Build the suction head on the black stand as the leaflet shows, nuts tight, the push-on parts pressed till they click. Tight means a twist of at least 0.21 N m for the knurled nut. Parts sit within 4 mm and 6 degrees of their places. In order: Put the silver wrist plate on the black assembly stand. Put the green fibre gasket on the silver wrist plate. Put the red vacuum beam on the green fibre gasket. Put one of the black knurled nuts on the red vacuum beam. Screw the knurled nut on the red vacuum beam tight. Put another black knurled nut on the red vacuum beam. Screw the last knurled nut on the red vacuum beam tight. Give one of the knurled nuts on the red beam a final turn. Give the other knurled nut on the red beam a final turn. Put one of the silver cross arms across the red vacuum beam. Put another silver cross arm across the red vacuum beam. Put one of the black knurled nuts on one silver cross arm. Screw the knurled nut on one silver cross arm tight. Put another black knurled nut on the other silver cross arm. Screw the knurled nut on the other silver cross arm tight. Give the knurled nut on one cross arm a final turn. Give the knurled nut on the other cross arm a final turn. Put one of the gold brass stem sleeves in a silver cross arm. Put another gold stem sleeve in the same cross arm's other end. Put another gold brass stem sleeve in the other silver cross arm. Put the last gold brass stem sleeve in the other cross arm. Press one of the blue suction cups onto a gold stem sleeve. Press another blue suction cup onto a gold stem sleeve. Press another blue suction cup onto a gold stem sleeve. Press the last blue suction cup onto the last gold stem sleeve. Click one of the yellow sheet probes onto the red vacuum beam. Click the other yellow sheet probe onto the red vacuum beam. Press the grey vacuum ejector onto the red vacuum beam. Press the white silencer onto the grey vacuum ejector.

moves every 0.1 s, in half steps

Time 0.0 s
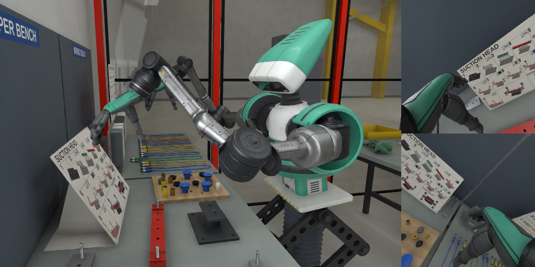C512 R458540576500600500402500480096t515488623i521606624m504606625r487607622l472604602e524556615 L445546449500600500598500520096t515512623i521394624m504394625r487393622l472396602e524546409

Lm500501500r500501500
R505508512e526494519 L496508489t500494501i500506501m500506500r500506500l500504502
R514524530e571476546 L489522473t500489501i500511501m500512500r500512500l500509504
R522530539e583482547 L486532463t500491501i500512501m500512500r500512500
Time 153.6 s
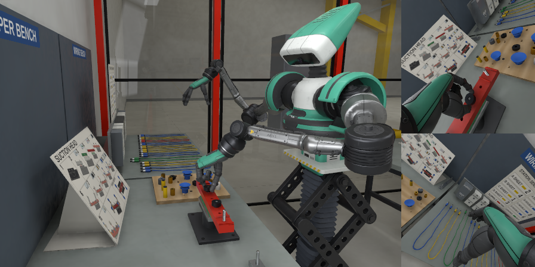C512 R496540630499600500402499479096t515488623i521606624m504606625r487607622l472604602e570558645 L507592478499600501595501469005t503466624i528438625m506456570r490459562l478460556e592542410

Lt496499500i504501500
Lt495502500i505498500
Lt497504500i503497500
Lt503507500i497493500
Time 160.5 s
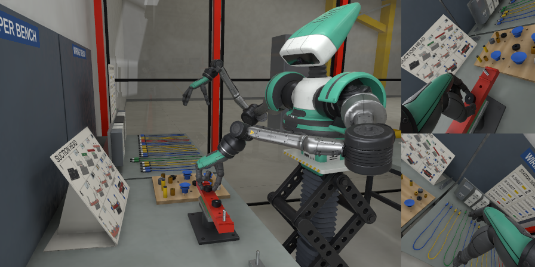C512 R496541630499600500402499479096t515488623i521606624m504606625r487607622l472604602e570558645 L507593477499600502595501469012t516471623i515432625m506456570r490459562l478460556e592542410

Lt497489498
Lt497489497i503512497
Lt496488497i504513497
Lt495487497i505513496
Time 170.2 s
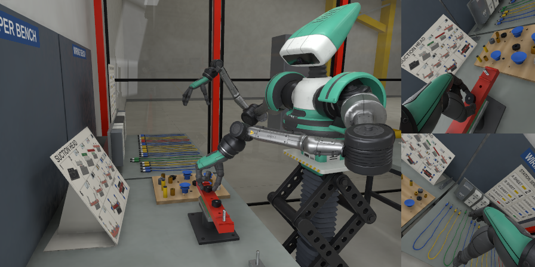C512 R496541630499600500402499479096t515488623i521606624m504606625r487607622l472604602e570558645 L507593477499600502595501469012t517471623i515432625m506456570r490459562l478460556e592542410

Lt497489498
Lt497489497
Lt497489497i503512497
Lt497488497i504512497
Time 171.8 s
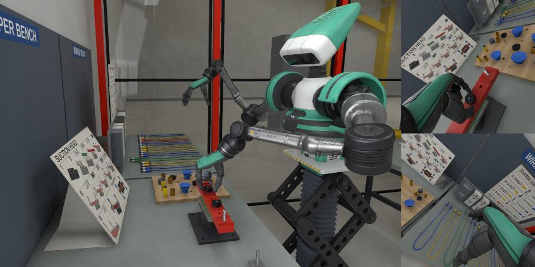C512 R496541630499600500402499479096t515488623i521606624m504606625r487607622l472604602e570558645 L507593477499600501595501469019t513476623i517428625m506456570r490459562l478460556e592542410

Lt504493499i498507499
Lt501487498i501513498
Lt501486497i502514497
Lt498489498
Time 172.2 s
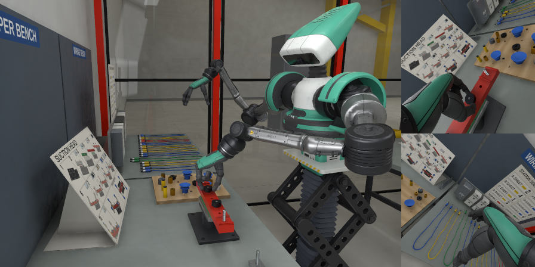C512 R496541630499600500402499479096t515488623i521606624m504606625r487607622l472604602e570558645 L507593477499600501595501469012t517471623i515432625m506456570r490459562l478460556e592542410

hold
Lt498489497
Lt498489497
Li502512497
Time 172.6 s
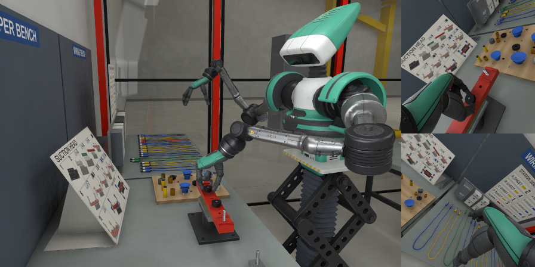C512 R496541630499600500402499479096t515488623i521606624m504606625r487607622l472604602e570558645 L507593478499600502595501469012t514471623i515432625m506456570r490459562l478460556e592542410

hold
Lt499489497i503512497
hold
hold
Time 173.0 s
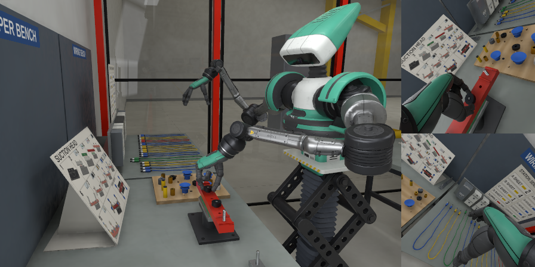C512 R496541630499600500402499479096t515488623i521606624m504606625r487607622l472604602e570558645 L507593478499600502595501469011t512470623i518433625m506456570r490459562l478460556e592542410

Lt502493498i500508498
Lt501500499i499500499
Lt501505500i500495500
Lt501505500
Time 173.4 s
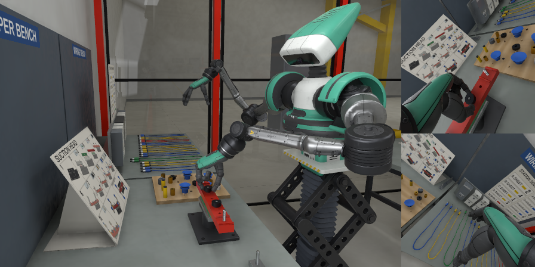C512 R496541630499600500402499479096t515488623i521606624m504606625r487607622l472604602e570558645 L507593477499600501595501469014t513472623i517431625m506456570r490459562l478460556e592542410

Li500497500
Lt501502500i498499500
Lt502501500
Lt499500500i501500500
Lt500501501i500501500m500500502r500500501l500500501
Lt501501501i499501500m500500504r499500502l500500502
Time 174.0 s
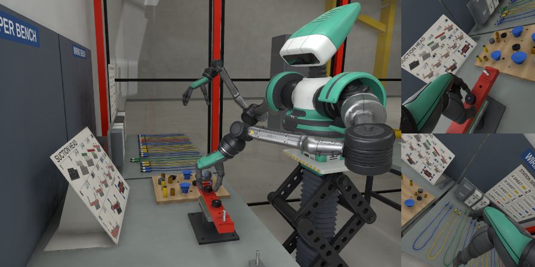C512 R496541630499600500402499479096t515488623i521606624m504606625r487607622l472604602e570558645 L507593477499600501595501469019t514476623i517428625m506456571r490459563l478460557e592542410

hold
Lt501497500i499502500r500501503l501501502
Lt500496500i499503500m500500501
Li500504500
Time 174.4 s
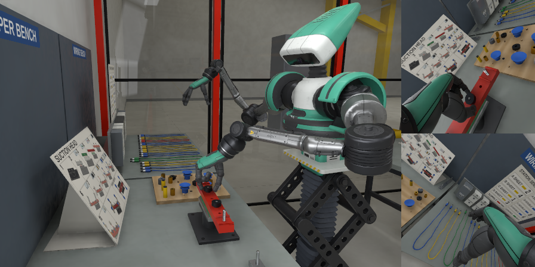C512 R496541630499600500402499479096t515488623i521606624m504606625r487607622l472604602e570558645 L507593477499600502595501469016t515474624i515430625m506456574r490460566l479461559e592542410

Lt500497500i500504500
Lt500497500i500504500
Lt500497500i500499500
Lt500500501
Lt500498499i500505499m500500499r500500499
Lt501493498i501510498m500500497r500500497l500500498
Lt500491498i501511498
Lm500500497r500500497l501500497
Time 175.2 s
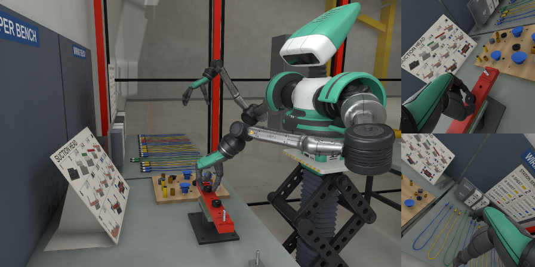C512 R495541630499600500402499479096t515488623i521606624m504606625r487607622l472604602e570558645 L507593477499600502595501469011t515471624i515434625m506456572r490460564l479461558e592542410

Lm500500497r500500497
Lm500500497r500500497l501499498
Lt501492498m500500497r500500497l500500498
hold
Lm500500497r500500497l500500498
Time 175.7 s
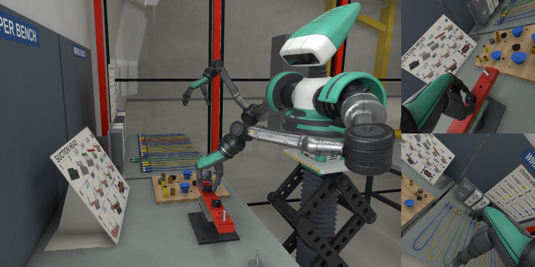C512 R496541630499600500402499479096t515488623i521606624m504606625r487607622l472604602e570558645 L507593477499600502595501469011t515471624i515433625m507456567r490460560l479461554e592542410

hold
Lm500500497r500499498l500499498
hold
hold
Lt500492498m500499499r499499499l500499499
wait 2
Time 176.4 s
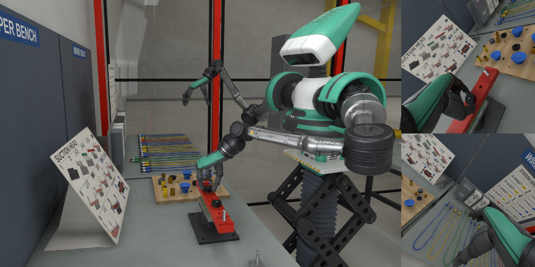C512 R496541630499600500402499479096t515488623i521606624m504606625r487607622l472604602e570558645 L507593477499600502595501469012t515471624i515433625m507455563r490459557l478459551e592542410

Lt501494499i501506499m500501501r500501501l500501501
Lt500504500i500496500m500501503r500501502l500501502
Lt500505500i500495500r500501503l501501502
Lm500500503r500500503l501500502
Ll501500502
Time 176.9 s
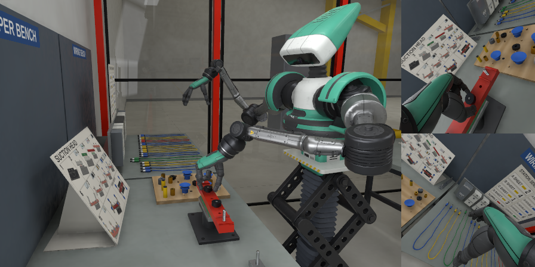C512 R496541630499600500402499479096t515488623i521606624m504606625r487607622l472604602e570558645 L507593477499600502595501469018t515475624i515428625m507456567r490460560l479460554e592542410

Lm500500502r500500502
Lt500499500i500501500l500500501
Lt500495499i500505499m500500502r500500501l500500501
Lt501489498i501511498r500500501
Lt501486498i502514498
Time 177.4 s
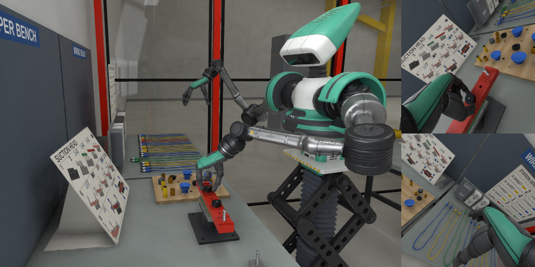C512 R496541630499600500402499479096t515488623i521606624m504606625r487607622l472604602e570558645 L507593477499600501595501469011t515471624i515433625m507456569r490460562l479460556e592542410

Lt498488498i502513498r500500501
Li502512497l501500501
Lt497488497i503513497m500500501
Lt496487497i504513497
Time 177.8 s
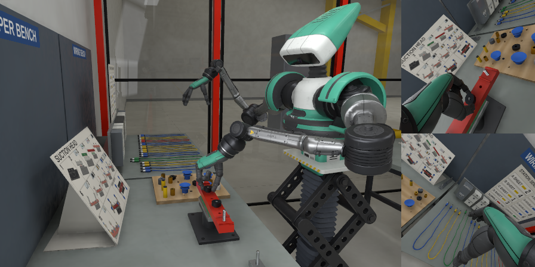C512 R496541630499600500402499479096t515488623i521606624m504606625r487607622l472604602e570558645 L507593478499600502595501469010t512470624i517433626m507456570r490460563l479460557e592542410

Lt496486497i505513496
Lt497485497i505514496
Lt498485497i503515496
Lt500485498i501515497r500500501
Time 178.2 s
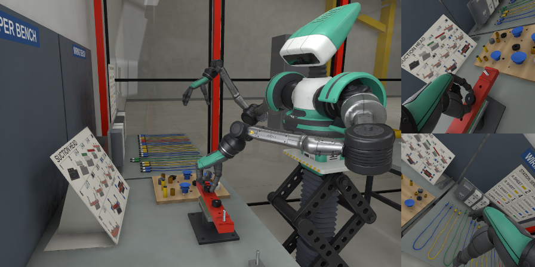C512 R496541630499600500402499479096t515488623i521606624m504606625r487607622l472604602e570558645 L507593478499600502595501469005t504466624i526437625m507456570r490460563l479460557e592542410

Lt502486498
Lt497498500i503502500
Lt496501500i504499499
Lt496502500i504498499
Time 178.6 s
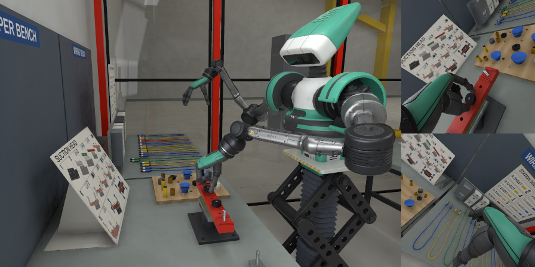C512 R496541630499600500402499479096t515488623i521606624m504606625r487607622l472604602e570558645 L507593477499600501595501469003t499465624i531438625m507456570r490460564l479460557e592542410

Lt500505500i500496500
Lt507508500i493493500
Lt513508500i487493500
Lt514506500i486495500
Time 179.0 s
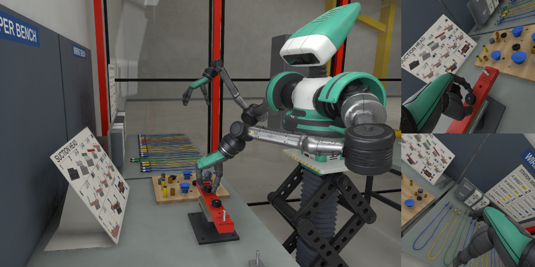C512 R496541630499600500402499479096t515488623i521606624m504606625r487607622l472604602e570558645 L507593477499600501595501469015t508473624i521430625m507456570r490460564l479460557e592542410

Lt510500500i491501500
L500500500t505493499i497508499
Lt502487498i500513498
Lt498487497i501513497
Li502512497
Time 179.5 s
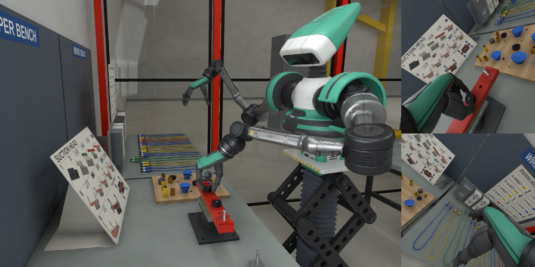C512 R496541630499600500402499479096t515488623i521606624m504606625r487607622l472604602e570558645 L507593478499600502595501469011t515470624i515433625m507456570r490460564l479460557e592542410

Lt498488497i504512497
Lt497488497i504513497
Lt497487497i504513497
Lt497486497i504514496
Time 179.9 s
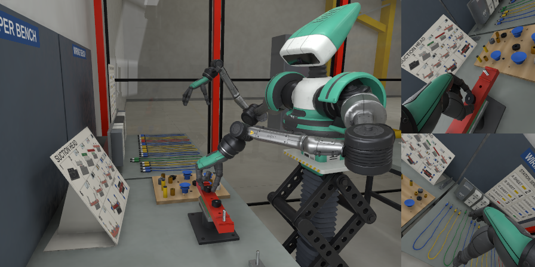C512 R496541630499600500402499479096t515488623i521606624m504606625r487607622l472604602e570558645 L507593478499600502595501469010t511470624i519434626m507456570r490460564l479460557e592542410

Lt498485497i504515496
Lt498485498
Lt500485498i500515496
Lt496497500i503503500
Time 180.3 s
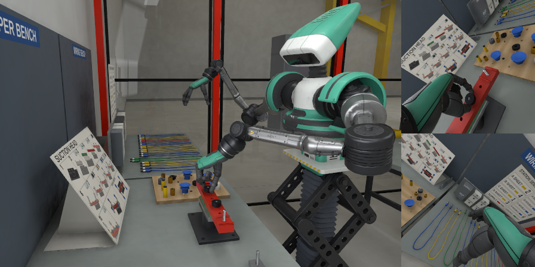C512 R496541630499600500402499479096t515488623i521606624m504606625r487607622l472604602e570558645 L507593478499600502595501469004t503465624i527437625m507456570r490460564l479460557e592542410

Lt496500500i504501500
Lt496502500i504499500
Lt498503500i501497500
Lt504506500i495494500
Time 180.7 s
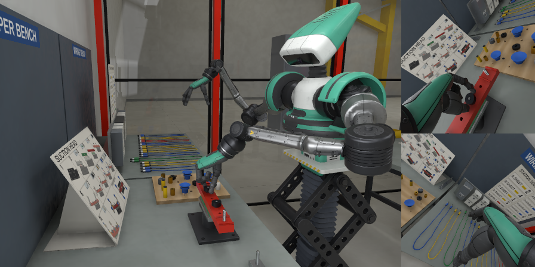C512 R496541630499600500402499479096t515488623i521606624m504606625r487607622l472604602e570558645 L507593477499600501595501469005t498466624i532437626m507456570r490460564l479460557e592542410

Lt511508500i489492500
Lt515507500i486494500
Lt512503499i489498499
Lt507496499i495505499
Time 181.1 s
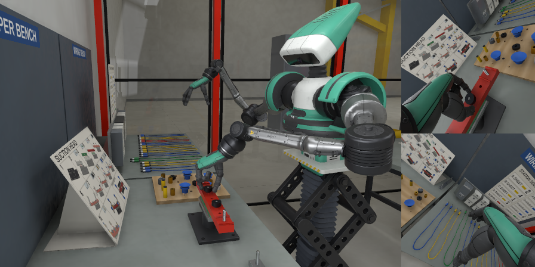C512 R496541630499600500402499479096t515488623i521606624m504606625r487607622l472604602e570558645 L507593477499600502595501469016t511474625i518429626m507456570r490460564l479460557e592542410

Lt503489498i499512498
Lt501486498i501514498
Lt498488497i502513497
hold
